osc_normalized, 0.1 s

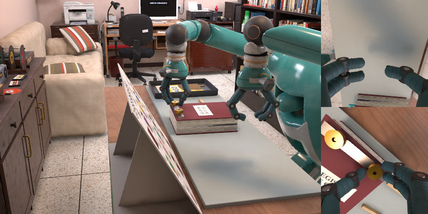R 567 -80 94, 0 -1 -100, 61 -79 1, 27, tips 0 -23 145, 12 21 146, -12 22 147. L 470 268 146, -1 1 -100, 100 -10 -1, 30, tips 0 24 129, 12 -23 131, -12 -23 130. Base. Camera 932 1011 488, -26 -90 -34, -96 27 0

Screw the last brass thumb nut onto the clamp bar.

[-0.002, -0.005, -0.001, 0.003, 0.017, 0.330, 0.55, 0.000, 0.000, 0.000, 0.000, 0.000, 0.000, 0.000, 0.000, 0.000, 0.000, 0.000, 0.000, 0.000, 0.000, 0.000, 0.52, 0.000, 0.000, 0.000, 0.000, 0.000, 0.000, 0.000, 0.000, 0.000, 0.000, 0.000, 0.000]
